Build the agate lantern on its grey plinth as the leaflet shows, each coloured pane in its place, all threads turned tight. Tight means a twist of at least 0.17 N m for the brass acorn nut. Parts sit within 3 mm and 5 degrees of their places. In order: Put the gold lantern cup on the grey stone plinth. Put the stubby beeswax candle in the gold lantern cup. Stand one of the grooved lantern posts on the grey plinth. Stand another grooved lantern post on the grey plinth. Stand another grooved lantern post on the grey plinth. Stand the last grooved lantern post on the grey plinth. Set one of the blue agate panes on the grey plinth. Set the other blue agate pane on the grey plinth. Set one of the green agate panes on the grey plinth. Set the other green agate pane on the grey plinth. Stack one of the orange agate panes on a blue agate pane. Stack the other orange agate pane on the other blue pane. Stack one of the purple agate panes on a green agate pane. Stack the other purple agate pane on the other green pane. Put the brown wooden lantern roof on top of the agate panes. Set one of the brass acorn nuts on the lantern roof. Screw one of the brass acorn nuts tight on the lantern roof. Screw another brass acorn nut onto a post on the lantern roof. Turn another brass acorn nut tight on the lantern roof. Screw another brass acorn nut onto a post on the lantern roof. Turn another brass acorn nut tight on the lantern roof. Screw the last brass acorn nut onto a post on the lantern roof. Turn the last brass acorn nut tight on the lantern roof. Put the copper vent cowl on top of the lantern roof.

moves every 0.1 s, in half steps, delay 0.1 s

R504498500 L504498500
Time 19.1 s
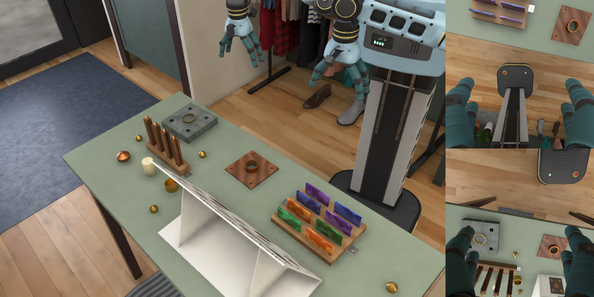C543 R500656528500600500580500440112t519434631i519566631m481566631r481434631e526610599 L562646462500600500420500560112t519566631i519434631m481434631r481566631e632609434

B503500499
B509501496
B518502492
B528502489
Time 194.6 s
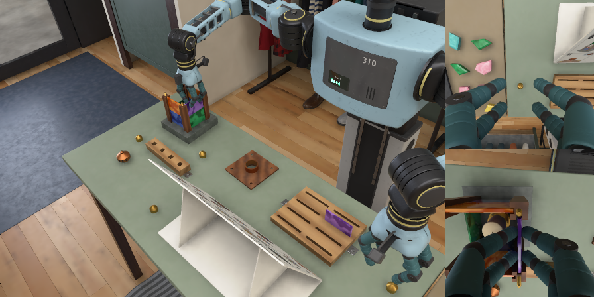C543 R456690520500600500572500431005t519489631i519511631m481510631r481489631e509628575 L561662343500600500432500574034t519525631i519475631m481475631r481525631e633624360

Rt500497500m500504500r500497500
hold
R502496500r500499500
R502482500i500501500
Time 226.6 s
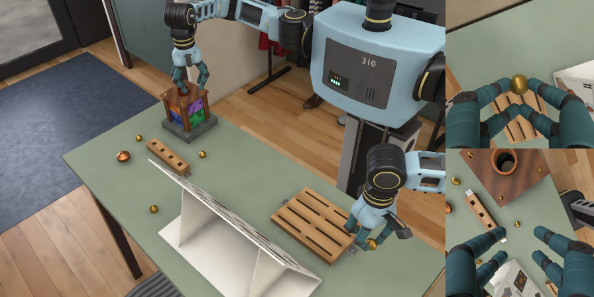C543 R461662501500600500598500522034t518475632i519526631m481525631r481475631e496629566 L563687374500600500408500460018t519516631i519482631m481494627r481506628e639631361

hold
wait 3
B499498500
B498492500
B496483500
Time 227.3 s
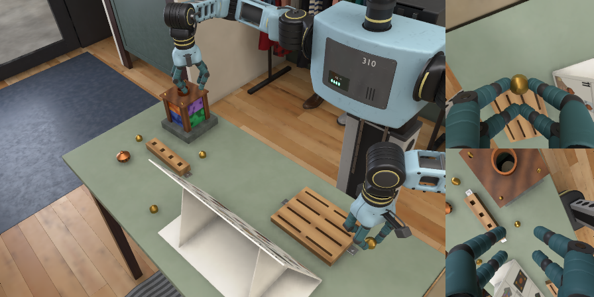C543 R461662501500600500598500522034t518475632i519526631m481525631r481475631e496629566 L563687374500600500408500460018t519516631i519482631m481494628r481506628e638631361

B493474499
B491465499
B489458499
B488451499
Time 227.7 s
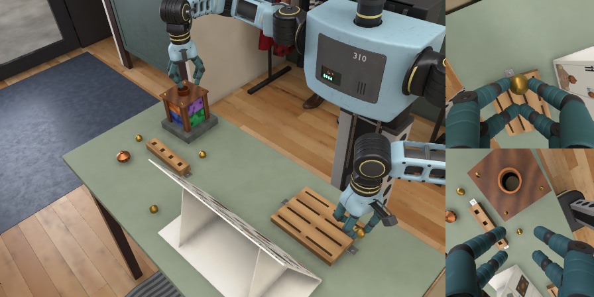C543 R456662511500600500598500522034t518475632i519526631m481525631r481475631e491629576 L558687384500600500408500460018t519516631i519482631m481494628r481506628e633631371

B486446499
Lt500489496i500519492m500506497r500494497 B485442499
Lt500493498i500513495m500501500r500500499 B484440498
Lt500495498i500511496m500498500r500502500 B484438498
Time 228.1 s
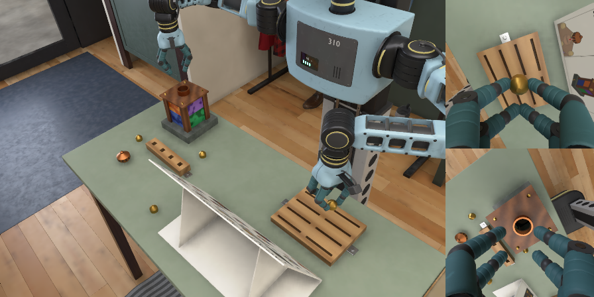C543 R443662536500600500598500521034t518475632i519526631m481525631r481475631e476629604 L544687408500600500408500461018t519516631i519482631m481494628r481506628e618631398

B484438499
Lt500494498m500499500 B484439499
Lt500492498i500513496m500502500r500498500 B485441498
Lt500490498i500515495m500504499r500496499 B486445498
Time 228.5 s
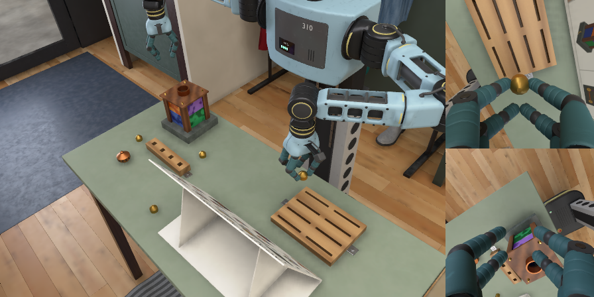C543 R430662562500600500598500521034t518475632i519526631m481525631r481475631e464629629 L530687434500600500408500461020t519518631i519482631m481492628r481508628e604631422

Lt500493498i500511496m500500501r500500501 B488451499
Lt500493498i500512496m500501500r500499500 B489457499
Lt500491497i500514495m500502499r500497499 B491464499
Lt500490497i500516494m500505498r500495498 B493472500
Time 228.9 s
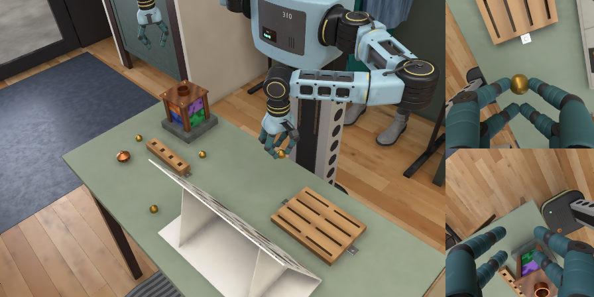C543 R420662580500600500598500520034t518475632i519526631m481525631r481475631e456629643 L521687451500600500408500462019t519517631i519482631m481493628r481507628e597631436

Lt500489496i500518493m500506497r500493497 B495481500
Lt500487495i500520492m500508496r500492496 B497490500
Lt500486495i500521491m500509495r500491495
Lt500491497i500516494m500503498r500497498
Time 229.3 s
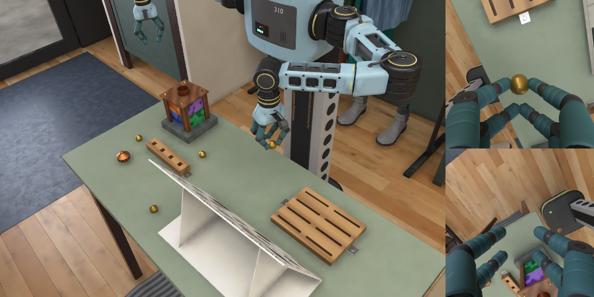C543 R416662588500600500598500520034t518475632i519526631m481525631r481475631e452629651 L516687459500600500408500462018t519517631i519482631m481494628r481506628e592631445

Lt500494498i500511496m500499500r500502500
hold
hold
hold
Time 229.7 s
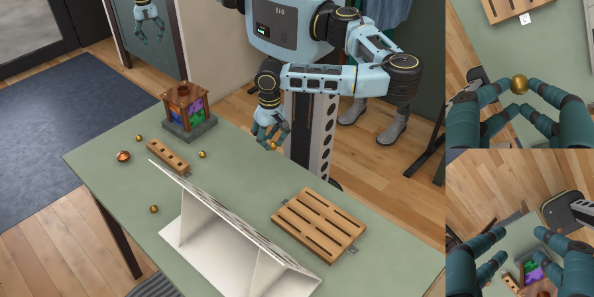C543 R417662587500600500598500520034t518475632i519526631m481525631r481475631e452629652 L517687459500600500408500462019t519517631i519482631m481493628r481508628e592631445

hold
hold
L493496513
L479492532
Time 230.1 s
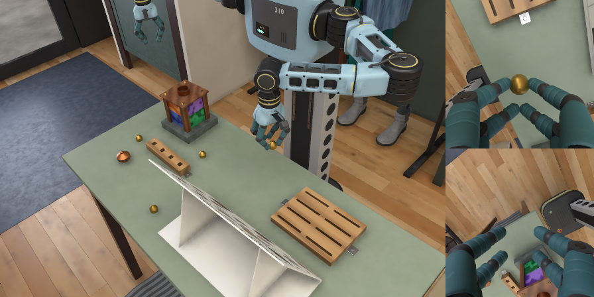C543 R417662587500600500598500520034t518475632i519526631m481525631r481475631e452629652 L517687459500600500408500462019t519517631i519482631m481493628r481508628e592631445

L456486564500498500500
L434482592500496500500
L415476619500494500500
L404474634500494500500i500512496m500501500r500498500e345486504
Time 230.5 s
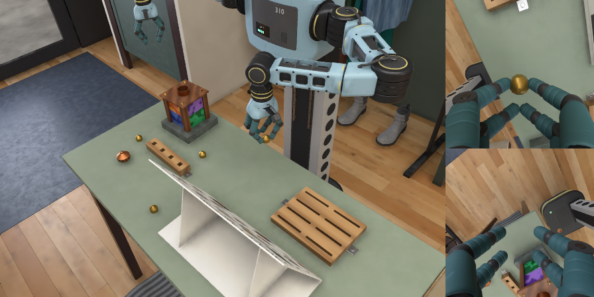C543 R417662587500600500598500520034t518475632i519526631m481525631r481475631e452629652 L511685467500600500408500461019t519517631i519482631m481493628r481508628e583631443

L397474643500494500500t500492497i500514495m500503499r500497499e331484521
L397474647t500490497i500516494m500505498r500495498e328480541
L397476647502494502500t500489496i500518493m500506497r500493497
L397476647502494502500t500488495i500520491m500507496r500492496
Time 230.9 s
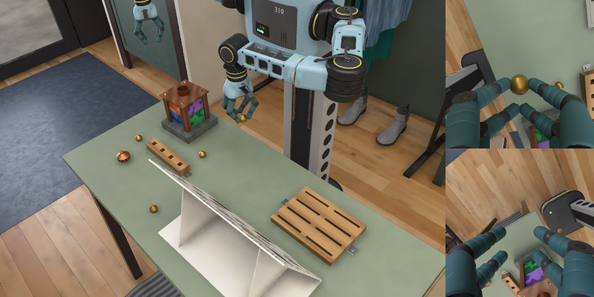C543 R416662587500600500598500520034t518475632i519526631m481525631r481475631e452628652 L494681488501600499409500458019t519517631i519482631m481493628r481507628e557629445

L397478647502494502500t500487495i500522491m500509496r500491496
L397480647502494502500
L401486644500494502500
L408492632
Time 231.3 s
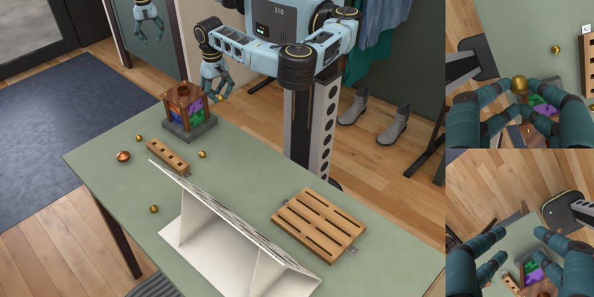C543 R416662587500600500598500520034t518475632i519526631m481525631r481475631e452629652 L475678515501600500411501455018t519516631i519482631m481494627r481506627e526626464

L428502604502496504500
L451510572502496504500
L475510538
hold
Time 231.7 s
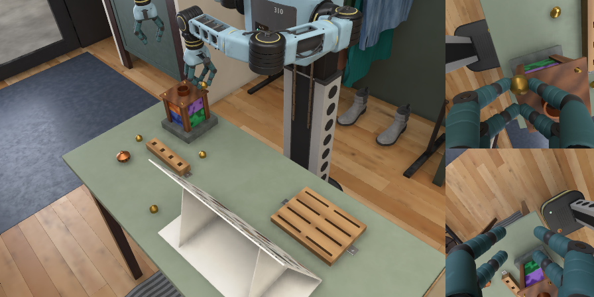C543 R416662588500600500598500520034t518475632i519526631m481525631r481475631e452629652 L464678530501600499412501453018t519516631i519482631m481494628r481506628e517626476

hold
Lt500491497i500516494m500503498r500497498
Lt500495499i500511497m500498501r500501501
Li500511496
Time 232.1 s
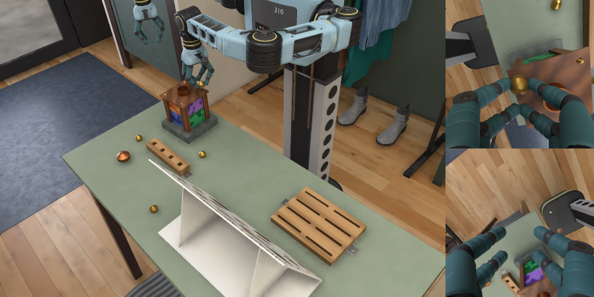C543 R417662587500600500598500520034t518475632i519526631m481525631r481475631e452629652 L462679532500600500412500452018t519516631i519482631m481494628r481506628e516626478

Lt500494498
L502502500
L504508500
L504512500
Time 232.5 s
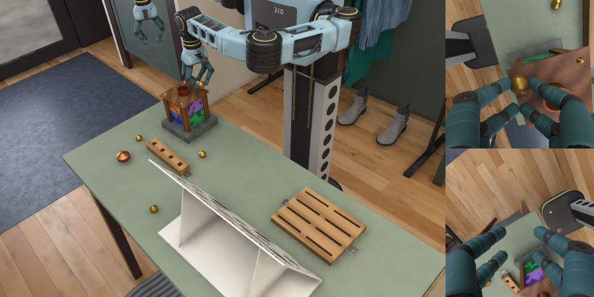C543 R416662588500600500598500520034t518475632i519526631m481525631r481475631e452629652 L462679532500600500412500452019t519517631i519482631m481492629r481507629e516626478

L504512498
L502510498
L502510498
L502508500
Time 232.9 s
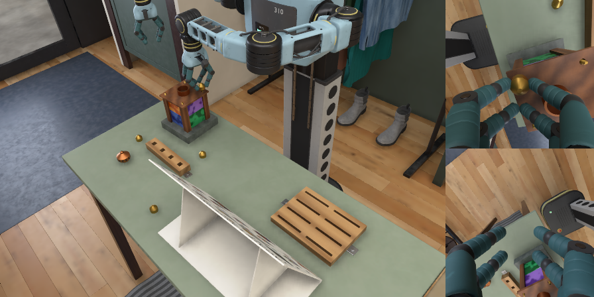C543 R416662588500600500598500520034t518475632i519526631m481525631r481475631e452629652 L462681532500600500412500452019t519517631i519482631m481492629r481507629e516627478

L504508500
L504506500
L504506500
Lt500492498i500512496m500502499r500498499
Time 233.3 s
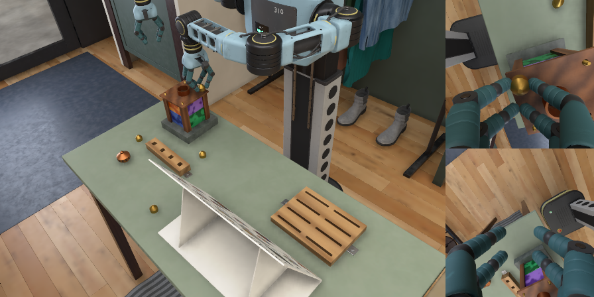C543 R417662588500600500598500520034t518475632i519526631m481525631r481475631e452629652 L462682532500600500412500452018t519517631i519483631m481492629r481507629e516628478

Lt500495499i500507498m500500499r500500499
Lt500496499i500504499m500503499r500497499
Lt500503502i500494504m500494503r500506503
Li500494503
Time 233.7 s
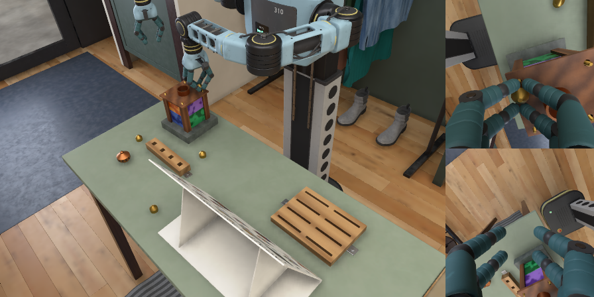C543 R416662587500600500598500520034t518475632i519526631m481525631r481475631e452629652 L462683532500600500412500452001t519510629i519493628m481492628r481507628e516628478

Li500494503
hold
Lt500508500i500491500m500491500r500509500
Lt500510500i500490500m500490500r500510500
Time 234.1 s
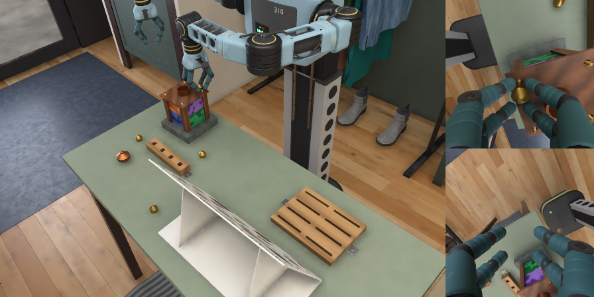C543 R416662588500600500598500520034t518475632i519526631m481525631r481475631e452629652 L462683532500600500412500452010t519513631i519487631m481487631r481512631e516628478

Lr500509500
hold
hold
hold
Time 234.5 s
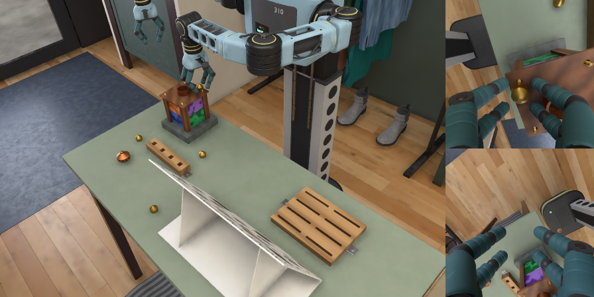C543 R416662588500600500598500520034t518475632i519526631m481525631r481475631e452629652 L462683532500600500412500452029t519523631i519478631m481478631r481522631e516628478

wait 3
L502498502
L499498506
L497500510
L495500514
L495502516
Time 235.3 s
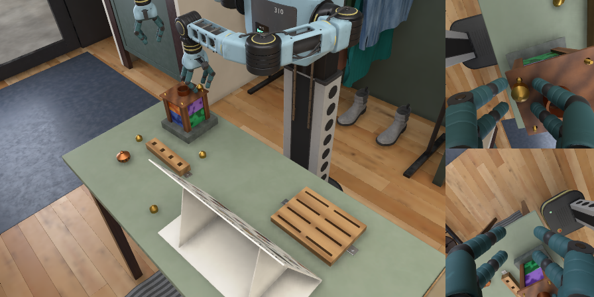C543 R416662587500600500598500520034t518475632i519526631m481525631r481475631e452629652 L462683533500600500412500452030t519523631i519477631m481477631r481523631e516628478

L495502516
L495502514
L495502510
hold
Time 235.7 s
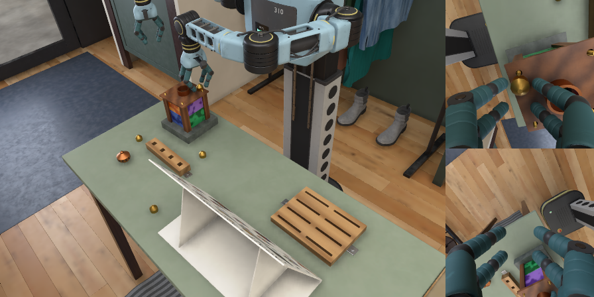C543 R416662588500600500598500520034t518475632i519526631m481525631r481475631e452629652 L460683536500600500412500452030t519523631i519477631m481477631r481523631e514628481

L500500504
L502500502
hold
hold
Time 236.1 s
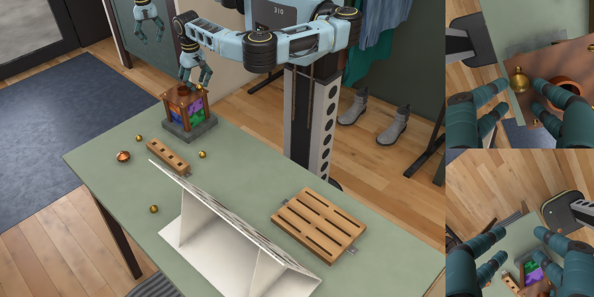C543 R417662587500600500598500520034t518475632i519526631m481525631r481475631e452629652 L460684536500600500412500452029t519523631i519477631m481477631r481523631e514628482

hold
hold
L504500500
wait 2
L506500499t500499500
L506498499t500494500i500505500m500505500r500495500
hold
Lt500495500m500505500r500495500
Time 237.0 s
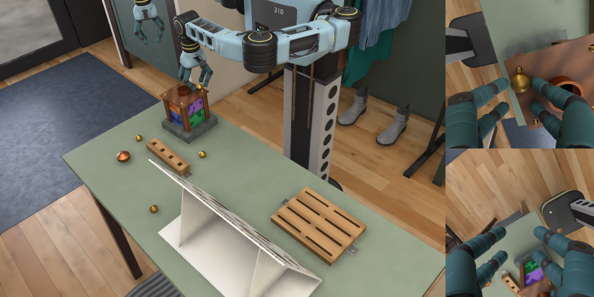C543 R416662588500600500598500520034t518475632i519526631m481525631r481475631e452629652 L460684536500600500412500452025t519520631i519479631m481479631r481521631e514628482

Lt500499500i500502500m500505500r500495500
Li500499500m500505500r500495500
Lt500494498i500508498m500506498r500493498
Lt500489496i500515495m500512495r500488495
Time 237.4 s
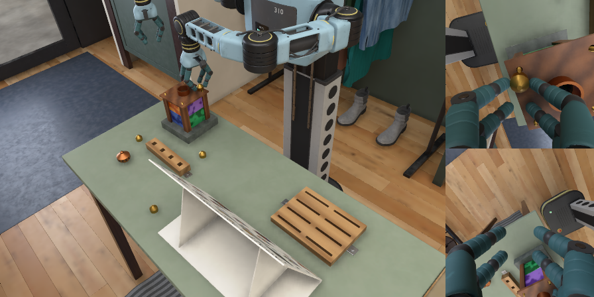C543 R416662588500600500598500520034t518475632i519526631m481525631r481475631e452629652 L460683536500600500412500452023t519519632i519480631m481485631r481515631e514628482

Lt500486494i500521491m500516492r500484492
Lt500487495
Lt500487496i500521492m500509496r500491496
Li500521492
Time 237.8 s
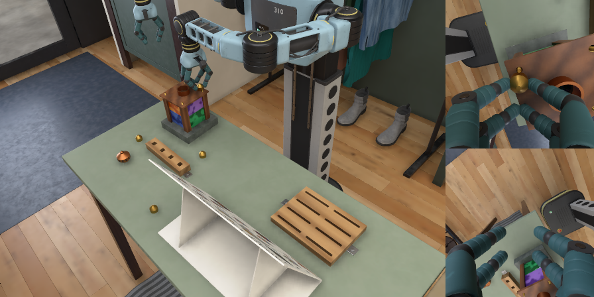C543 R416662587500600500598500520034t518475632i519526631m481525631r481475631e452629652 L460684536500600500412500452018t519516630i519482631m481494627r481506627e514628481

hold
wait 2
L502494500
L502488498
L504484498
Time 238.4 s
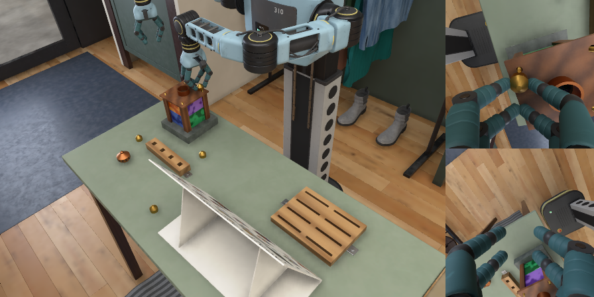C543 R416662588500600500598500520034t518475632i519526631m481525631r481475631e452629652 L460683536500600500412500452018t519516631i519482631m481494627r481506627e514628481

L504480496
L507482493
L511484489
L513490485
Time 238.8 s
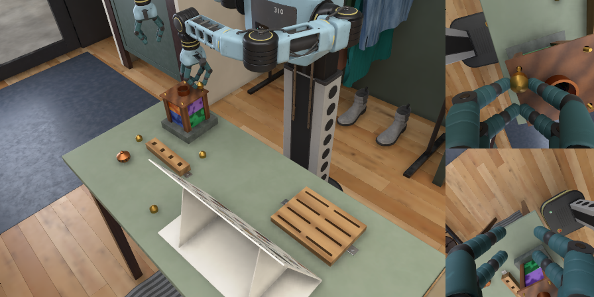C543 R416662588500600500598500520034t518475632i519526631m481525631r481475631e452629652 L460681536500600500412500452018t519516631i519482631m481494627r481506627e514627481

L513494485
L511498487
hold
hold
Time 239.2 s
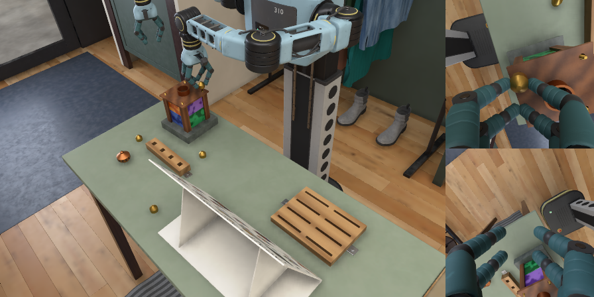C543 R416662587500600500598500520034t518475632i519526631m481525631r481475631e452629652 L462680533500600500412500452018t519516631i519482631m481494627r481506627e516626479

L504498498
hold
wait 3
L504504500500502500500
L504508500500504500500
